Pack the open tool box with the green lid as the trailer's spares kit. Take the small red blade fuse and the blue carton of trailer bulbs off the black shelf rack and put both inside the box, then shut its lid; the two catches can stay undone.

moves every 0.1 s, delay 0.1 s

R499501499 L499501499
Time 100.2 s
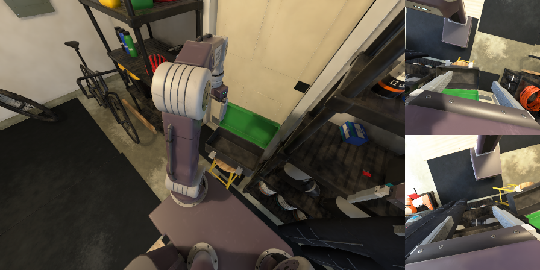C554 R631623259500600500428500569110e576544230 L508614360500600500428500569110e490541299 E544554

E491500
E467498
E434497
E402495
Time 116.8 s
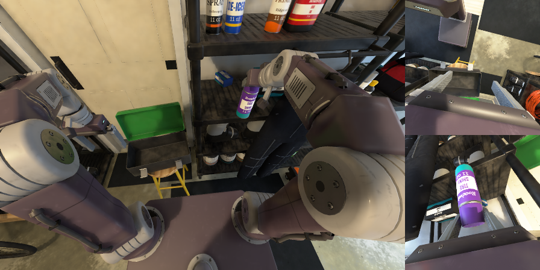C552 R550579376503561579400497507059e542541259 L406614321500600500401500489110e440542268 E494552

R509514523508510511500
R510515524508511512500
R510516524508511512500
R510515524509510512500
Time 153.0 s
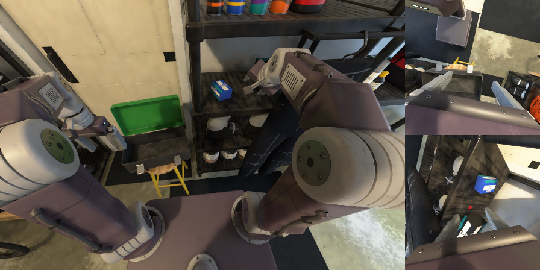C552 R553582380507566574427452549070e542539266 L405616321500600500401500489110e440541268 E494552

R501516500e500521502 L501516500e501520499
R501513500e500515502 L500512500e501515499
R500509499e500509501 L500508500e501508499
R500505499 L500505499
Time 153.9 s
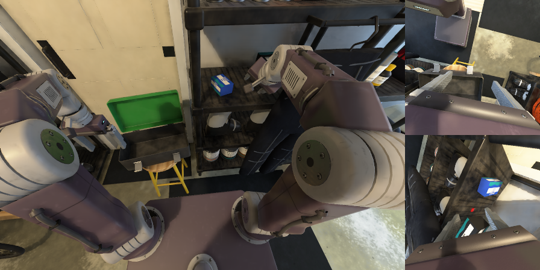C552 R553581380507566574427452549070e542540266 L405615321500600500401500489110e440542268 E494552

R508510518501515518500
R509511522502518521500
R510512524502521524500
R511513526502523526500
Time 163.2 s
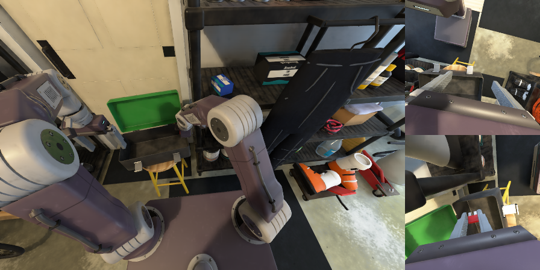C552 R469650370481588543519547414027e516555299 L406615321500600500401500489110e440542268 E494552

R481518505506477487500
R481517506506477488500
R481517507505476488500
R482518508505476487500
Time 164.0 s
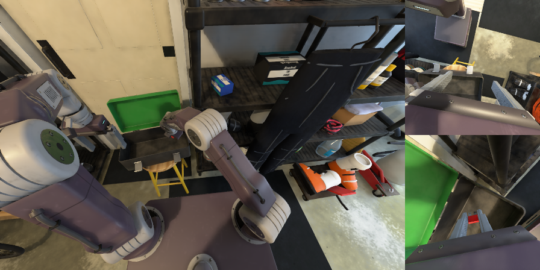C552 R453666377485588544584535459027e501573307 L406615321500600500401500489110e440542267 E494552

R484519509505478488500
R490512505503487493500
R497504501502496498500
hold
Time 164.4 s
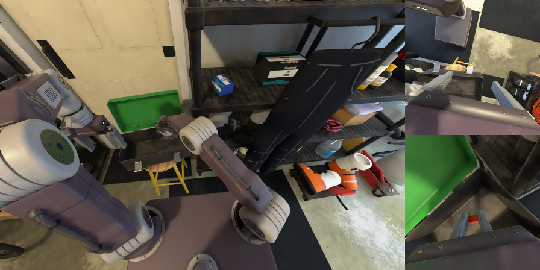C552 R447672380486588545596524483027e496583310 L406615320500600500401500489110e441542267 E494552

hold
hold
hold
R494511504502490495500
R487520508504480489500
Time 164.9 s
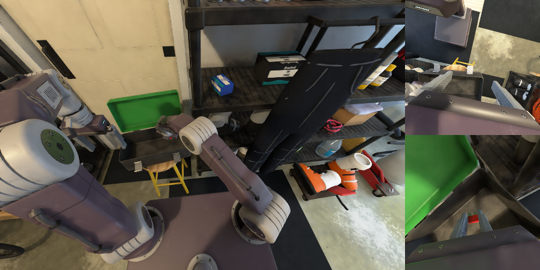C552 R447672380486588546596524483027e496583310 L406615321500600500401500489110e440542267 E494552

R485526509506478488500
R486527508506480489500
R488528507505483491500
R491529506504486493500
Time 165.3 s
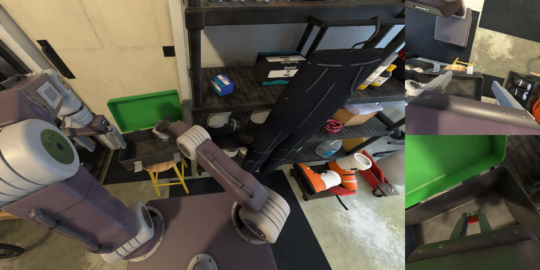C552 R441682383487587547599507513027e492597312 L406615321500600500401500489110e440542267 E494552

R495527503503491497500
R498523501
R500518500
R501513500500500500527
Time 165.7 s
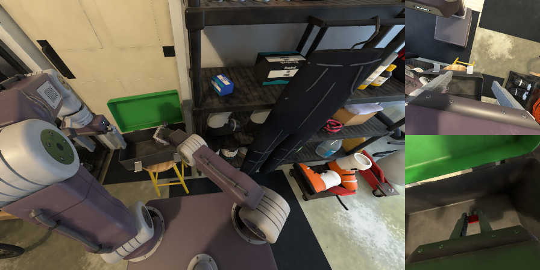C552 R439693385486586549596500526027e490609312 L406615320500600500401500489110e440542267 E494552

R501507500
hold
hold
hold
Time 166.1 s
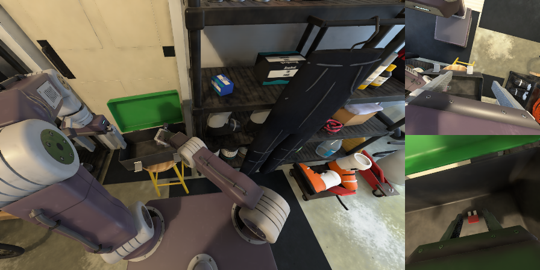C552 R439696385487586549596500526054e490612313 L406615320500600500401500489110e440542267 E494552

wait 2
R501489497 L498501489500497500500
R503477493500501500500 L495501479500493500500
R508465488499504502500 L493500472501491501500
R515459486498509503500 L492500470500491501500
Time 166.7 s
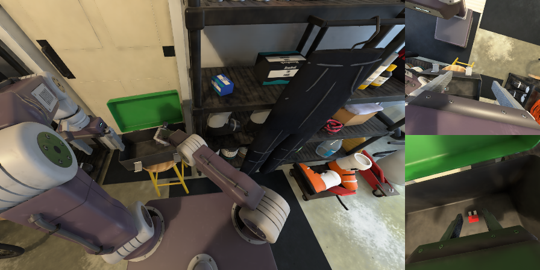C552 R439691384487586549597500526054e490605312 L405615316501600500401501485110e441542264 E494552

R523456484496514505500 L493500473500492500500
R529457482494518507540 L495501479500493500500
R533458482493522507540 L498501488
R536459481493524507540
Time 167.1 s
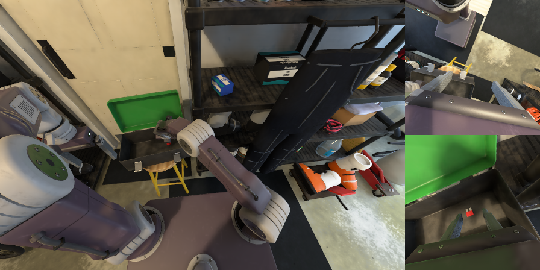C552 R447673378488588547599509508054e495582308 L401615306500600501404501473110e445541259 E494552

R538461481493525508540
R540463481493525508522
R541464481493526507500
R541464481493527507500
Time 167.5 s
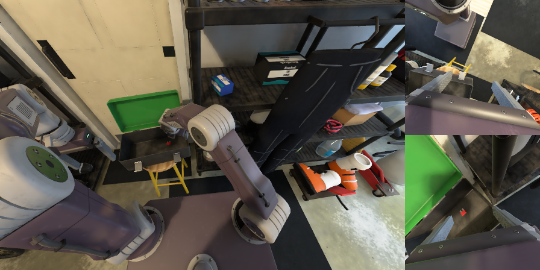C552 R463656370493590542594521472110e506564302 L401615305500600501404500472110e445541259 E494552

R541464482494527508500
R541464482494527508500
R542464484494528508500
R542464487495529509500
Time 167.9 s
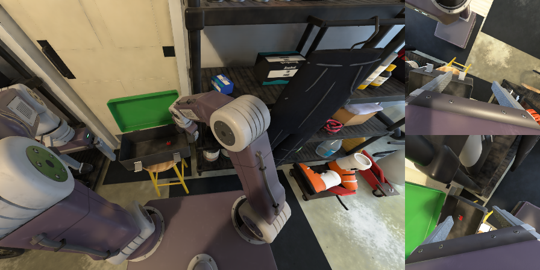C552 R480639362496593536572528437110e519551293 L401615305500600500404500472110e444541259 E494552

R542464494497531510500
R542464503499532510500
R540467517501532511500
R537470529504531512500
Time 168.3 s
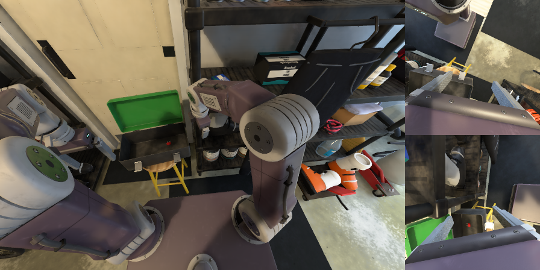C552 R497623360497594534533533412110e530544284 L401615305500600501404500472110e444541259 E494552

R533474539507530512500
R530477545508528512500
R528480549509527512500
R527482551510526512500
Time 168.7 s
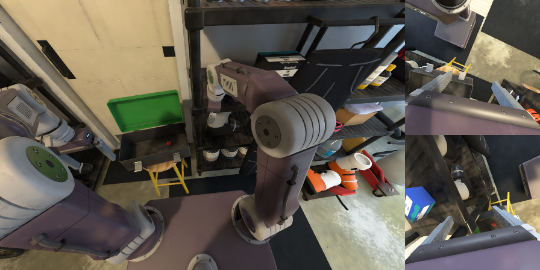C552 R511611375496590543487542410110e534545286 L401615305500600501404500472110e444541259 E494552

R526484551510526512500
R525486551509525512500
R523489547508523513500
R520493542508521513500
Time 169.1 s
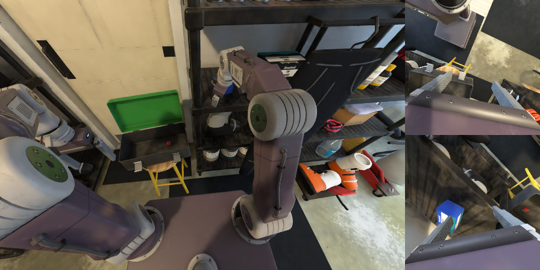C552 R522604397499584554448546428110e535549297 L401615305500600501404500472110e444541259 E494552

R515496534506517511500
R510499525504513509500
R506500513503507505500
R502501504
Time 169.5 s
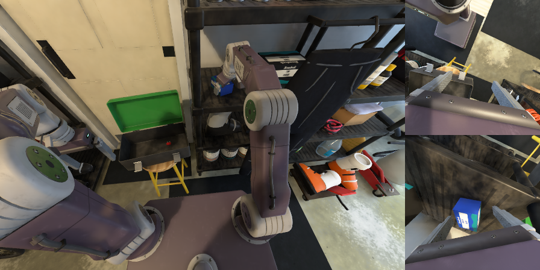C552 R528602411500580560424539448110e536556308 L401615305500600501404500472110e444541258 E494552

hold
hold
hold
hold
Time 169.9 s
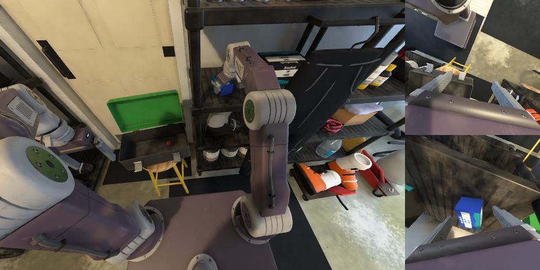C552 R528602413500579561423539450110e536556308 L401615305500600500404500472110e444541259 E494552

hold
L501502498
hold
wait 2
R501501505501503503500
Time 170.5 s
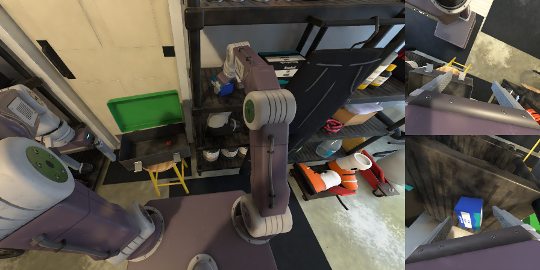C552 R528602413500579561423539450110e536556308 L401615305500600500404500472110e444541258 E494552

R502502511501506506500
R503504517501508509500
R503506519501510511500
R503509517500510512500
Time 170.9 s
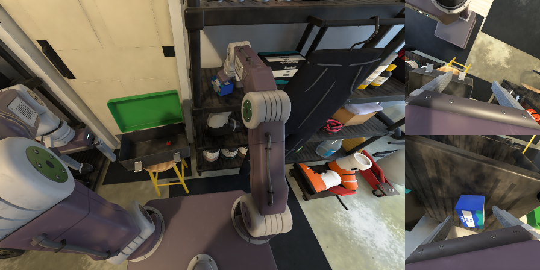C552 R529602417499579562416533456110e537560313 L401615305500600501404500472110e444541259 E494552

R502512514500508511500 L500501499
R501513510499506511500
R500513506498504511500
R499513503498502509500
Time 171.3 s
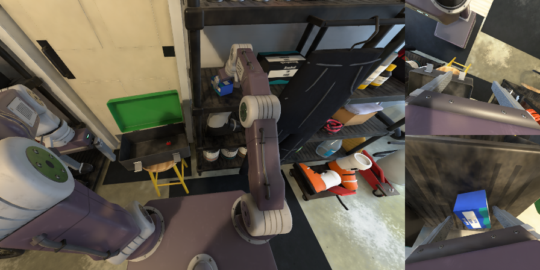C552 R529607424493579561407518467110e538569321 L401615304500600501404500472110e444541258 E494552

R499511502499502508500
R499509500499501507500
R499507499499501506500
R499505499499501504500
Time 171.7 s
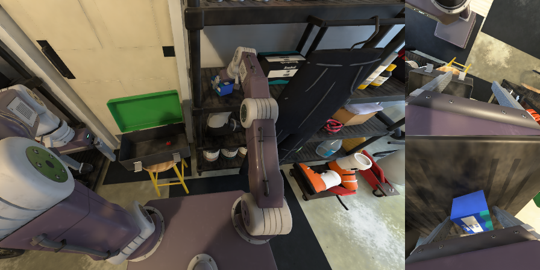C552 R529611426485579559405505469110e541574324 L401615304500600501404500472110e444541258 E494552

R500505498499500503460
R500503498500500502460
R500503497500500501460
R500502497500500500460
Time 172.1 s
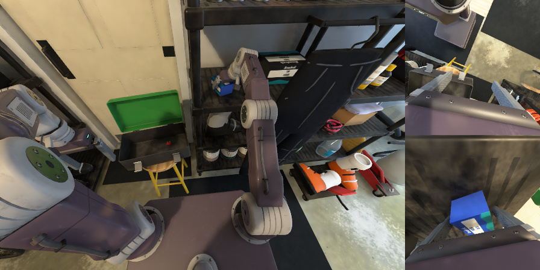C552 R529613427482579558405500470098e542576325 L401615304500600500404500472110e444541258 E494552

R500502497500500500490
R500502497500500500490
R500502497500500500490
hold
hold
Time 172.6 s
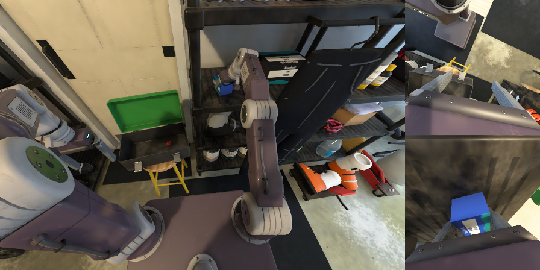C552 R528612427481579558405499470076e542576325 L401615305500600500404500472110e444541258 E494552

hold
R500499498
R500495498500500499490
R500489493
R500484486500502500500
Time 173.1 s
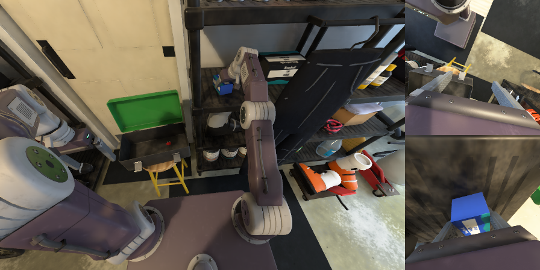C552 R528611427482580558405500470075e542579327 L401615304500600500404500472110e444541258 E494552

R499481475500504499500
R498482464499505498500
R497486452496506497500
R495491445494507496500
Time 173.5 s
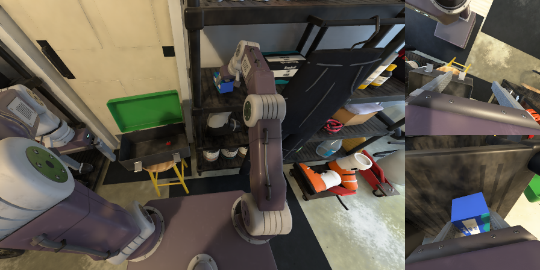C552 R528604419486580559403501475074e540564316 L401615304500600500404500472110e444541258 E494552

R494494443493508495500
R493496443492508495500
R491499442491507495500
R489501443491507495500
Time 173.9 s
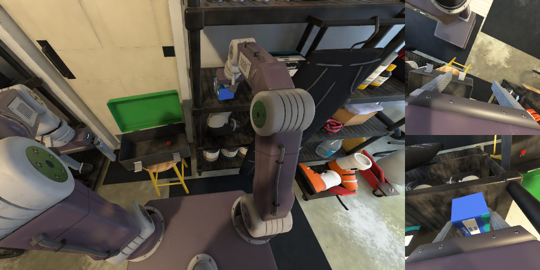C552 R525599396497585553401506486074e537549297 L401615305500600500404500472110e444541259 E494552

R486504444491507494500
R483508446490506494500
R478514450490504495500
R472520455491503496500
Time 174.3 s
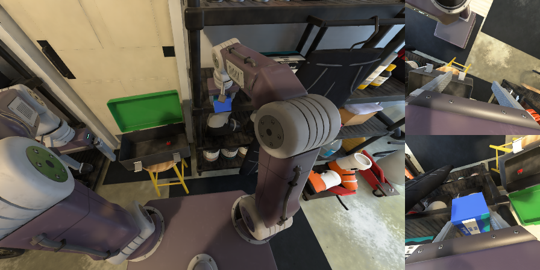C552 R519600373509590543401513494074e535544284 L401615305500600500404500472110e444541259 E494552

R466526463492502498500
R461530471493500500500
R458532480494499501500
R455533486495498502500
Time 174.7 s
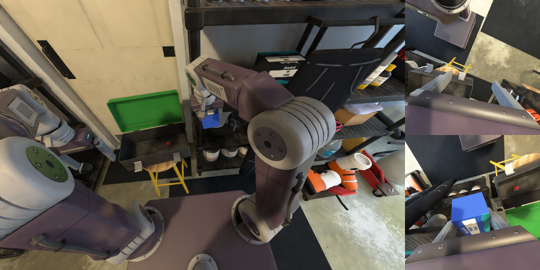C552 R505610357514593533401517495074e531544281 L401615305500600500404500472110e444541259 E494552

R454534491497498503500
R454534495499498504500
R454534500500497505500
R454534504501496504500
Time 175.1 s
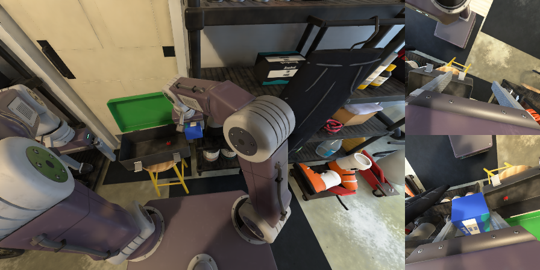C552 R486623352511595529401514492074e521548287 L401615305500600500404500472110e445541259 E494552

R454534509503496504500
R454534512504496504500
R456534514505496504500
R457534516506495504500
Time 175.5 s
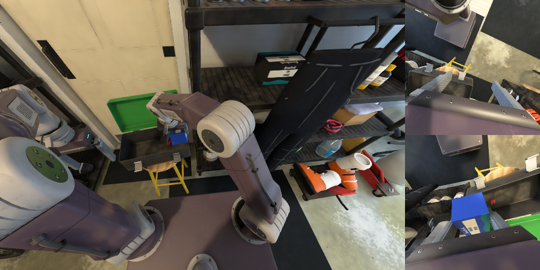C552 R466637356505594533401509487074e509556293 L401615305500600501404500472110e445541259 E494552

R457535517506495504500
R457536516506495504500
R459537515506495504500
R460539513505496504500
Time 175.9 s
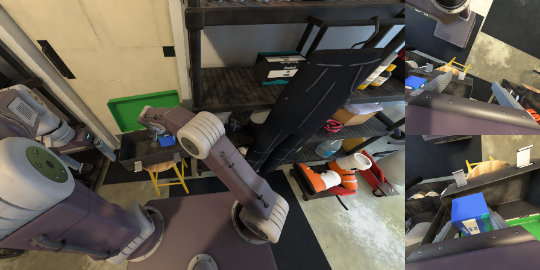C552 R448651362498592540402506481074e497569299 L401615305500600501404500472110e445541259 E494552

R464542509504496504500
R468544505503496504500
R475541501502497503500
R482537499501498502500
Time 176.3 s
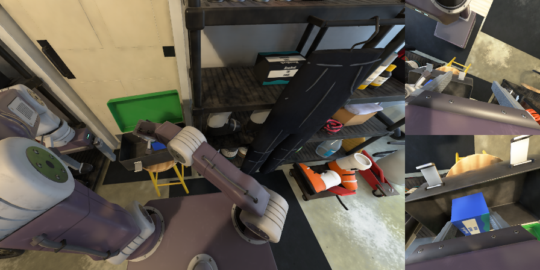C552 R432668366492589544403503476074e487587302 L401615305500600501404500472110e445541258 E494552

R490531498
R495524498500499501500
R498514498
R500506499500500501500
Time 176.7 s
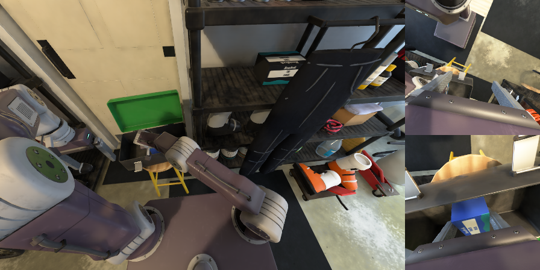C552 R427681366489589545403501474074e484599303 L401615305500600501404500472110e445541258 E494552

hold
hold
R499504500501500500506
R498509501502500501500
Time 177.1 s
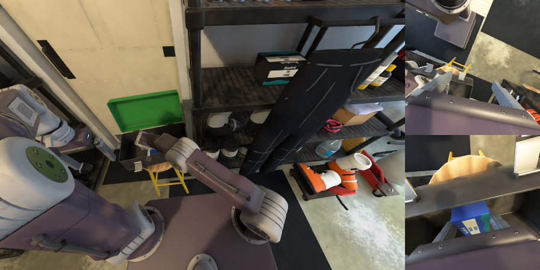C552 R427682366488589545403501474074e484600303 L401615305500600500404500472110e445541259 E494552

R498511501501500501500
R500512499
R501511499499500500500
R500509499499500500530
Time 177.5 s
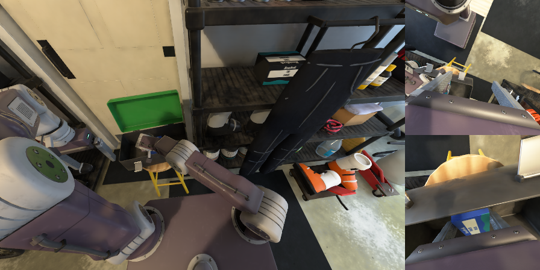C552 R426686366488588546403500474074e483603303 L401615305500600500404500472110e445541259 E494552

R500506499
hold
hold
hold
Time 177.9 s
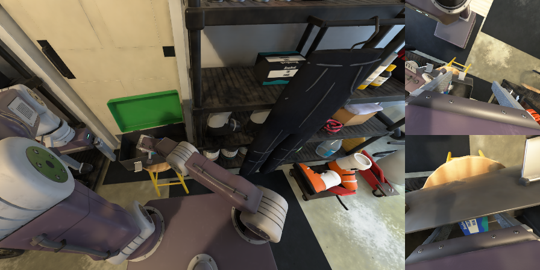C552 R426689366488589545403500474104e483606303 L401615305500600501404500472110e445541259 E494552

hold
R502490497
R502478494
R503467492
R505461490 L502501501
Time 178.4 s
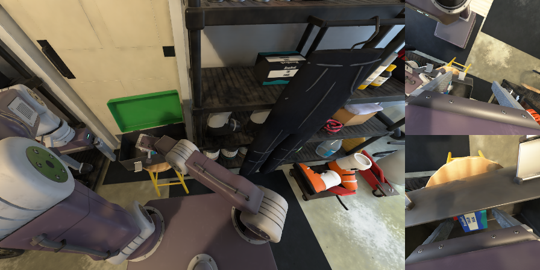C552 R426684365488589545403500474104e483601302 L401615305500600500404500472110e445541258 E494552

R514459488498502500500 L503501511501505501500
R525461486496503500500 L504501522502511503500
R538470487494504499500 L506501534504516504500
R547480487493506499500 L507501542505519505500
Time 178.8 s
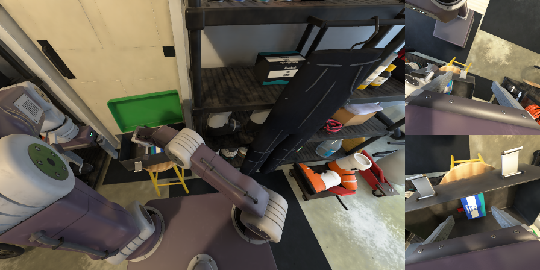C552 R431667360488589543403499476104e488582299 L402615310498600502402499479110e444541260 E494552

R552488487492507499500 L508501549506521506500
R553493488491507499500 L508501552507523507500
R554497489491508499500 L509500554507524508500
R555500488491508499500 L509500554507524508500
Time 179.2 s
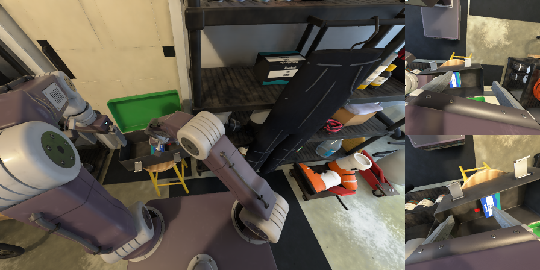C552 R451660355491594534401497484104e500566298 L404615330492599510401491510110e441542268 E494552

R555502488491508499500 L509499555508523509500
R554504488492509499500 L509499555508523510500
R553507489492509498500 L510499555508522510500
R554511490492509498500 L509499554508522510500
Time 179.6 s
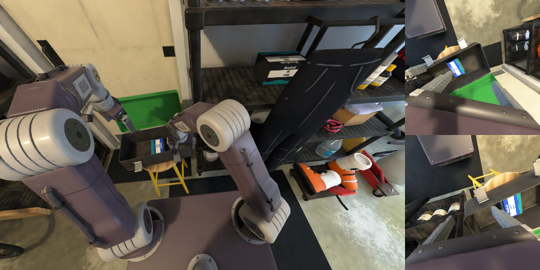C552 R474661350495597524400496496104e511557297 L408615353485596523412476541110e440545278 E494552

R553516492492510498500 L510499554508521510500
R551521494492510497500 L511498555508521511500
R548526498493511497500 L511499555509521511500
R545530502494513498500 L511501554508520511500
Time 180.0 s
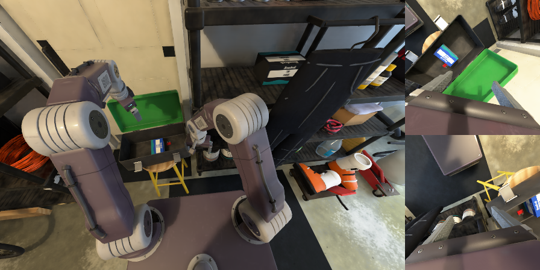C552 R496667347500599513401498510104e519555301 L412614377480591538433460563110e440551289 E494552

R542533505495513498500 L512505552507520510500
R540534508496513498500 L513509550506519509500
R535531509498512498500 L512513544504517508500
R529527508499511499500 L511514537503514507500
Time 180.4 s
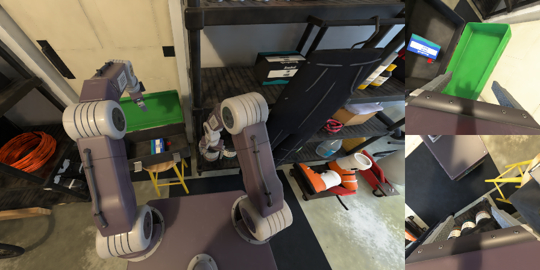C552 R514680349503600505404502528104e524562311 L417616399481584551460446574110e441560302 E494552

R523522506499509499500 L508513527503511505500
R518516505499506499500 L506511519502508503500
R510509502500503499500 L504506510501505502500
hold
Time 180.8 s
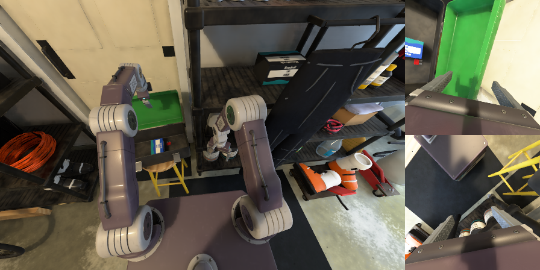C552 R524689352505600502409504541104e529568318 L420622412484582555477442578110e440570311 E494552

L500500498501500500500
R500501499500500500500
hold
hold
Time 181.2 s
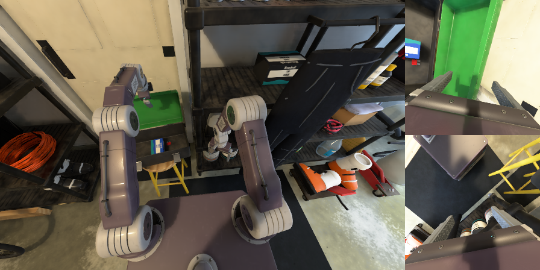C552 R525690352505600502409504542104e529569319 L421622413484581556479442578110e441571312 E494552

hold
hold
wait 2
L500501497
hold
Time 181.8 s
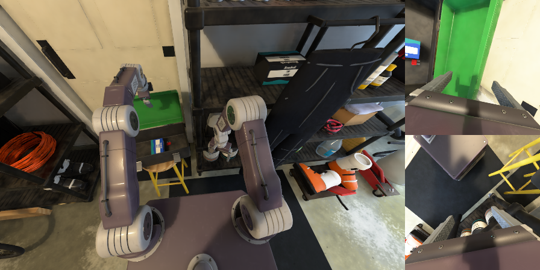C552 R525690352505600502409504542104e529569319 L421622413484581556479442578110e441571311 E494552

hold
hold
L498510504
L496520511501501499500
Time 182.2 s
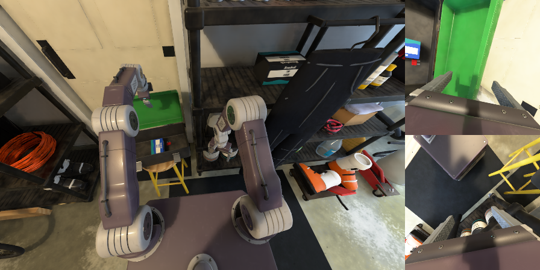C552 R525690352505600502409504542104e529569319 L420622413484581556479442578110e440571311 E494552

L495526515
L496527513501500500500
L498524506501499501500
L501519499500499502500
